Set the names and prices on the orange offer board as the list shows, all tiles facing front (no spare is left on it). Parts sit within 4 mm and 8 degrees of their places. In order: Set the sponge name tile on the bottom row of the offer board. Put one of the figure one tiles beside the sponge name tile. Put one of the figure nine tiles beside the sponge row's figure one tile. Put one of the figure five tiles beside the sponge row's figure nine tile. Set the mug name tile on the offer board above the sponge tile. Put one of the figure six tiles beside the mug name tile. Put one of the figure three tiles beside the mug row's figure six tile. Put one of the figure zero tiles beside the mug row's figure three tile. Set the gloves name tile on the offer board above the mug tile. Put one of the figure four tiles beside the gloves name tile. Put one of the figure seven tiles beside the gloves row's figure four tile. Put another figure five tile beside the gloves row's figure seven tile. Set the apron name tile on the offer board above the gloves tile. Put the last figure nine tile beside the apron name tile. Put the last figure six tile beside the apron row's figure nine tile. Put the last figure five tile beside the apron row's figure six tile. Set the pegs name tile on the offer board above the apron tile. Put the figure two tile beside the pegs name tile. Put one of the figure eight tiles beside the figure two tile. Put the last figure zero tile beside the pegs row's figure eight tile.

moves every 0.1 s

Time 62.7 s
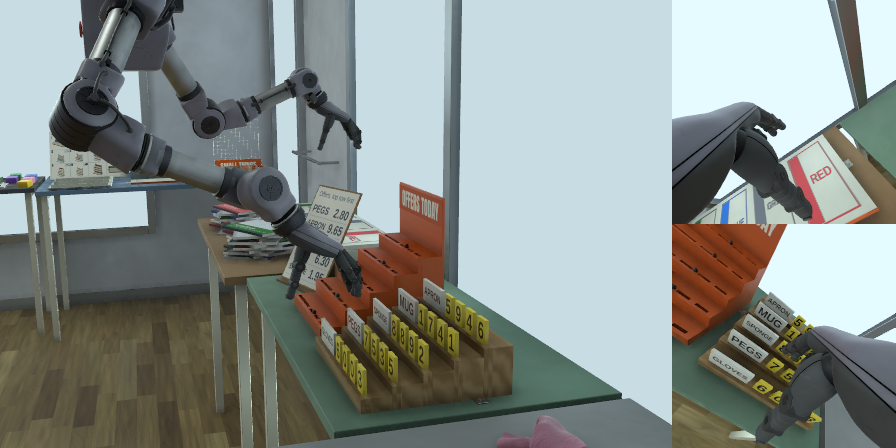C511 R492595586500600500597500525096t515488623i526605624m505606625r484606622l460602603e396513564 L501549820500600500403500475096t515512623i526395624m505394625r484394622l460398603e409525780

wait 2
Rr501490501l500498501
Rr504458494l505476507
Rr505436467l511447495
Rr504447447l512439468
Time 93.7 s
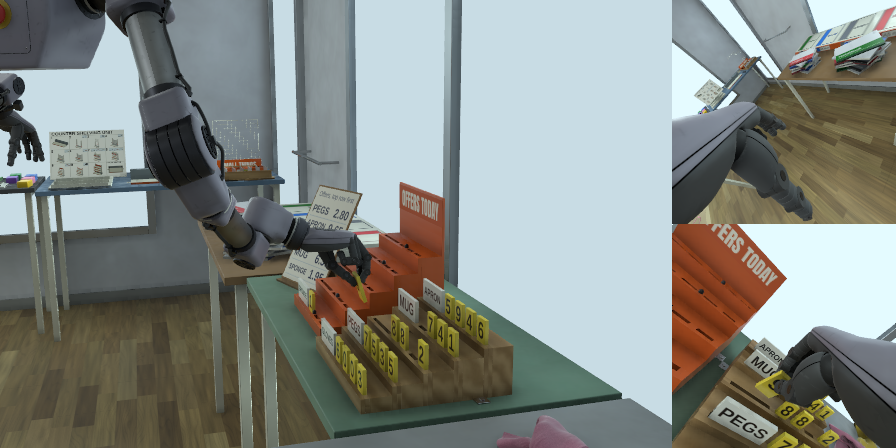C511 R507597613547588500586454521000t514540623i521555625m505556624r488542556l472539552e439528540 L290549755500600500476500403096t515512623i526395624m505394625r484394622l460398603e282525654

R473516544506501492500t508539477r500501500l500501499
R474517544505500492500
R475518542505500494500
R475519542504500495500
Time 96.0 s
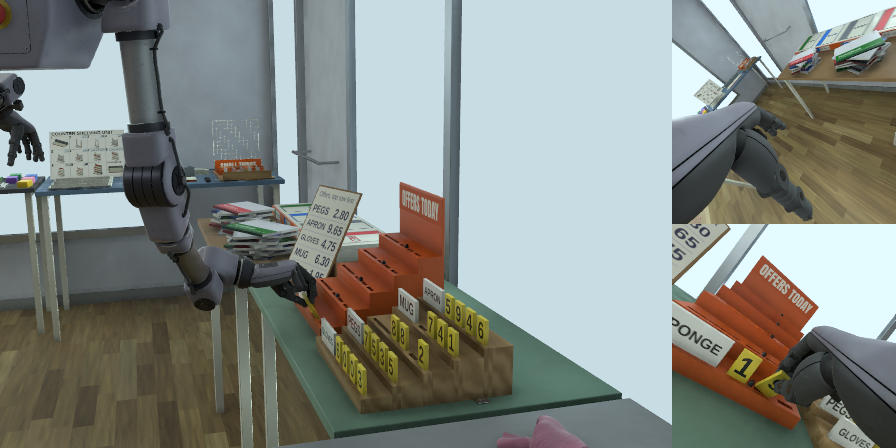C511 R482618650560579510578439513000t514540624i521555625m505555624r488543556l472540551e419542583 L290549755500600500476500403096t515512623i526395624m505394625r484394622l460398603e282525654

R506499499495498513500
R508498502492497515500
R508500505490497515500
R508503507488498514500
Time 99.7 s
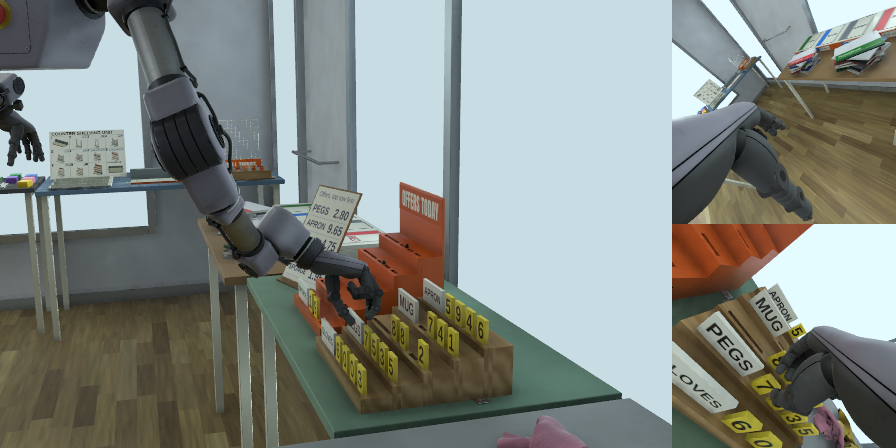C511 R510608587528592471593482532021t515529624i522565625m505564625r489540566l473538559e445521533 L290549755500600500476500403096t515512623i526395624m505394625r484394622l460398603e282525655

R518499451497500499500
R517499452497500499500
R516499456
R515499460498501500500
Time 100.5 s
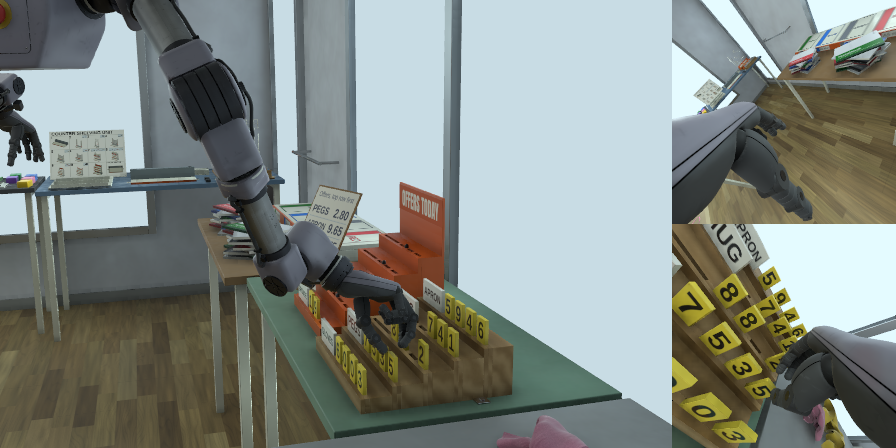C511 R522611555528590466593483532021t515529624i522565625m505564625r489540566l473538559e454508525 L291549755500600500476500403096t515512623i526395624m505394625r484394622l460398603e282525654

R500518500
R500513500
R500506500
hold
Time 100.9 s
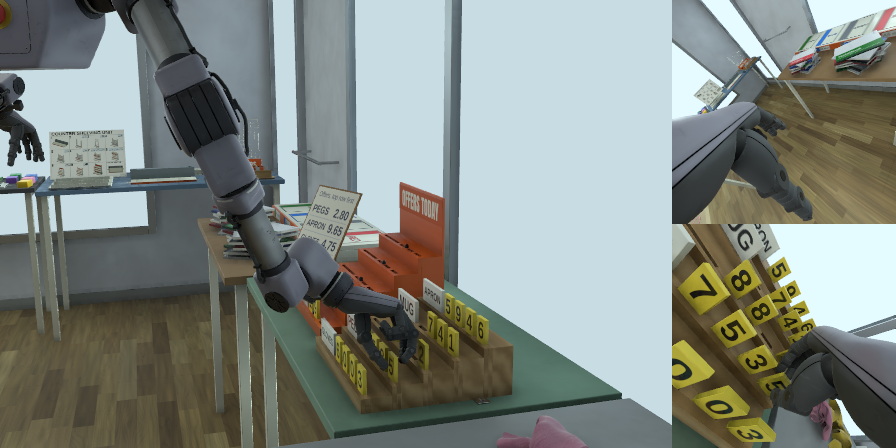C511 R522616555528590466593483532021t515529624i522565625m505564625r489540566l473538559e451513528 L290549755500600500476500403096t515512623i526395624m505394625r484394622l460398603e282525654

hold
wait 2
Rt500502501i500496500m500497501
R499500500t500504501i500495500m500496501
Rt500504500i500495500m500495500
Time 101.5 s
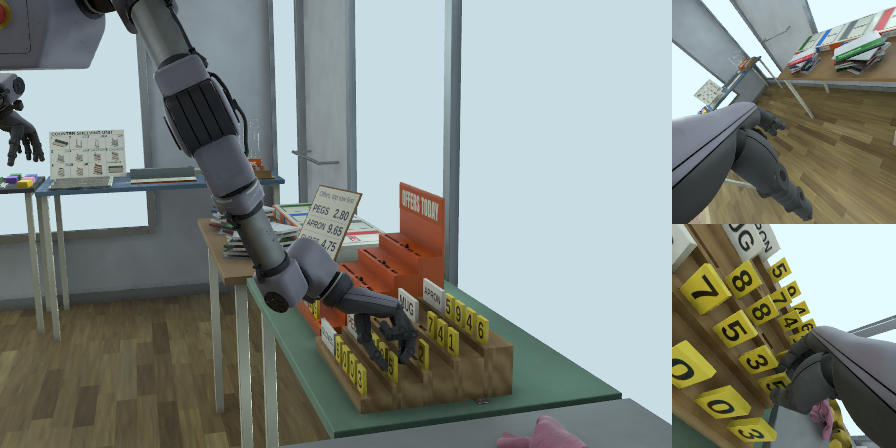C511 R522616555528590466593483532017t515530625i522562625m505562626r489540566l473538559e451513528 L290549755500600500476500403096t515512623i526395624m505394625r484394622l460398603e282525654

Rt500506500i499495500m500494500
Rt500506500i499495500m500494500
Ri499494500m500495500
Rt500505500i499494500m500494500
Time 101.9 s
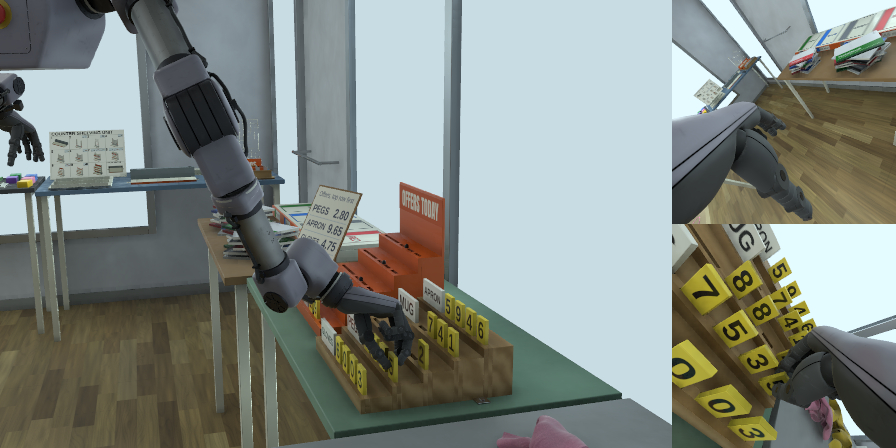C511 R522616555528590466593483532005t515536625i521556626m505556626r489540566l473538559e451513528 L290549755500600500476500403096t515512623i526395624m505394625r484394622l460398603e282525654

R500499500t500502499i500497499m500498499
R500494500t502518493i499492496m500492495r500500499l500500499
R501487500t504534483i499485492m500485491r500500497l500500497
R501477499t506544474i498479489m500480487
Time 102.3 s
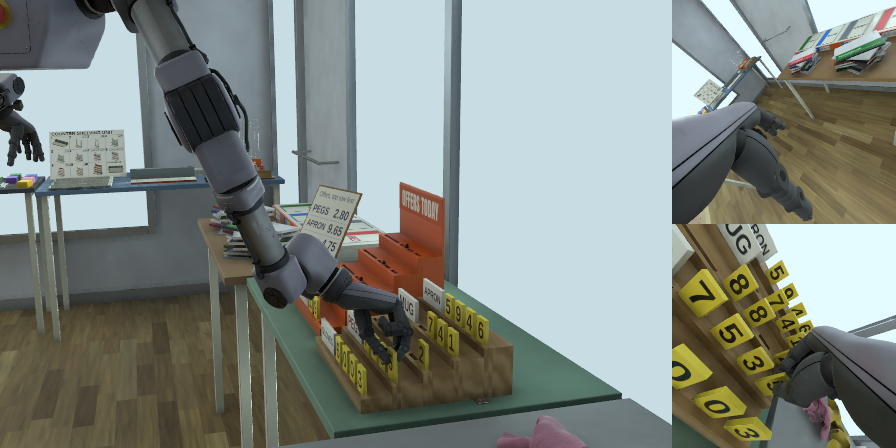C511 R522614555528590466593483532001t515538624i521554625m505554625r489540565l473538558e452510526 L290549755500600500476500403096t515512623i526395624m505394625r484394622l460398603e282525654

R500470501500499499500t507541476r500500497
R498468504r500500497l500500498
R496469510501500498500l500500498
R492475520502501497500r500500497l500500498
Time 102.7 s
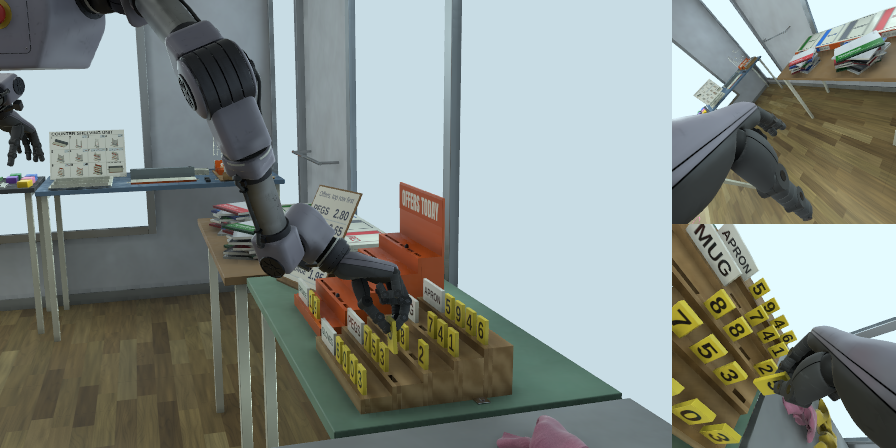C511 R521600557530589467593481533000t515539624i521555625m505554625r489540561l473538555e459497521 L291549755500600500476500403096t515512623i526395624m505394625r484394622l460398603e282525654

R487484530503501497500i498478489r500501497l500501498
R483492541504500495500
R481498546504500493500r500501498l500501498
R479502549505501492500
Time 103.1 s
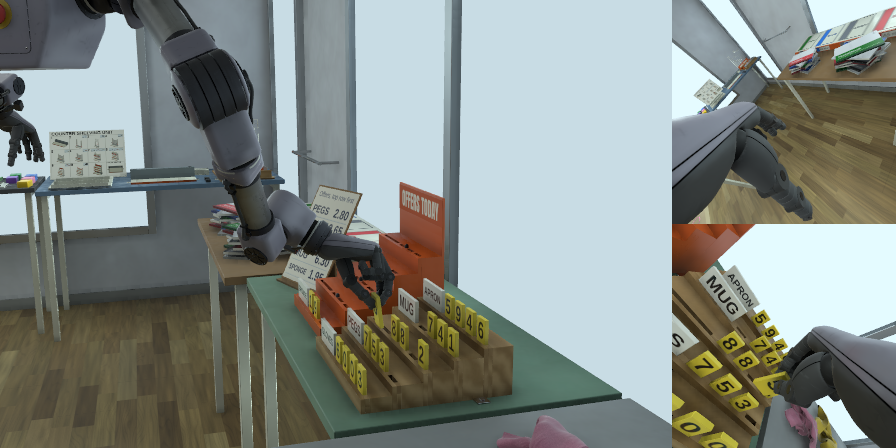C511 R515595574536589472591472531000t515539624i521555625m505554625r488541558l473539553e454505522 L291549755500600500476500403096t515512623i526395624m505394625r484394622l460398603e282525654

R479504548506501492500r500501498l500501498
R480506547506501491500
R480508548506501491500
R479510548506501491500
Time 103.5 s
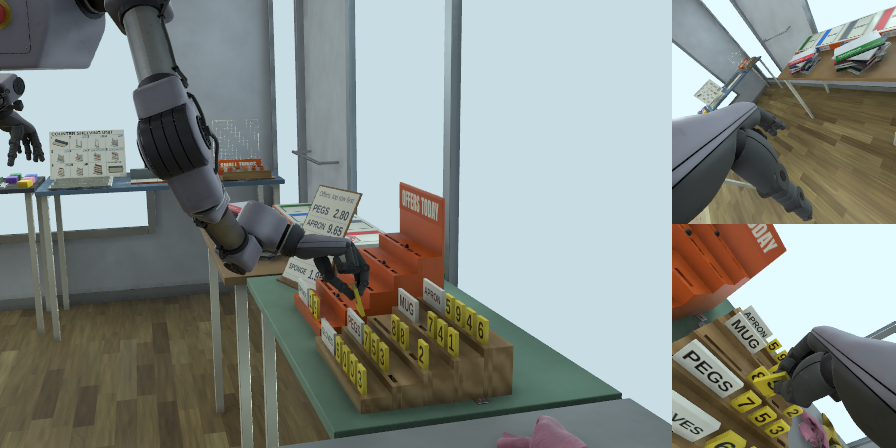C511 R506597595547585478587458526000t515539624i521555625m505554625r488542556l472540551e438524534 L290549755500600500476500403096t515512623i526395624m505394625r484394622l460398603e282525654

R480511547506500491500
R481513545506500492500
R481515545506500493500
R481517546505500494500
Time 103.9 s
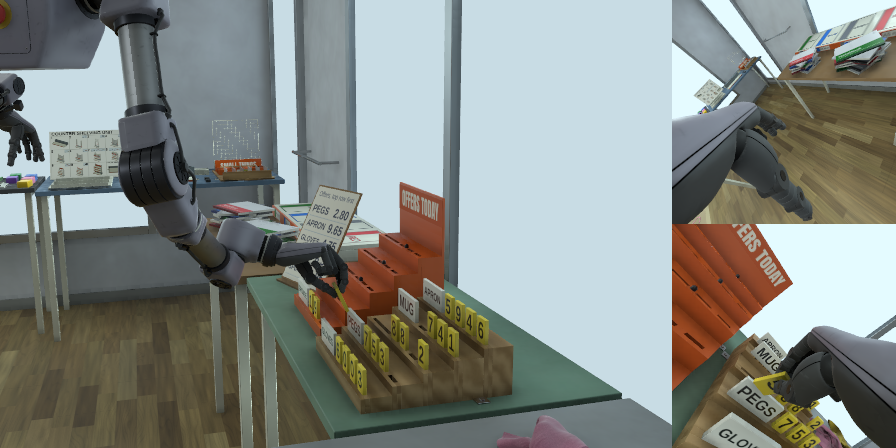C511 R497603616558580485581445521000t515539624i521555625m505554625r488542556l472540551e426536552 L290549755500600500476500403096t515512623i526395624m505394625r484394622l460398603e282525654

R481518545504500495500
R483516541503500496500
R486514536502500498500
R489514530
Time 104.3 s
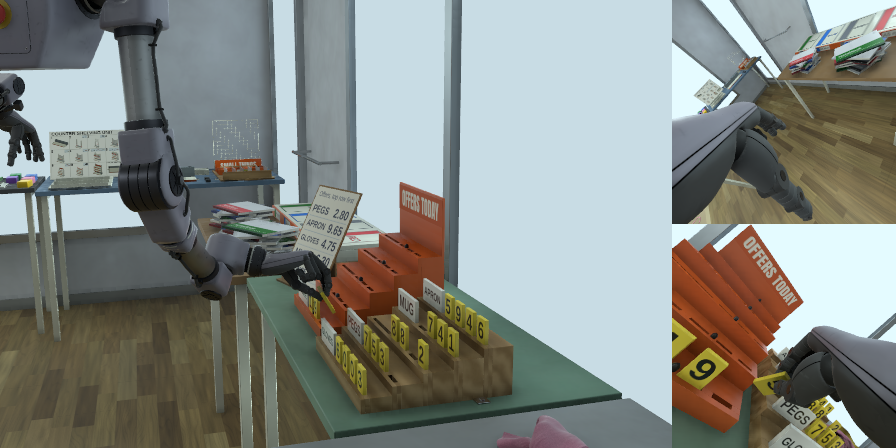C511 R490610634563577488577439518000t515539624i521555625m505554625r488542556l472540551e420542572 L290549755500600500476500403096t515512623i526395624m505394625r484394622l460398603e282525654

R492513521501500500500
R495513511
R498511504
R500506500
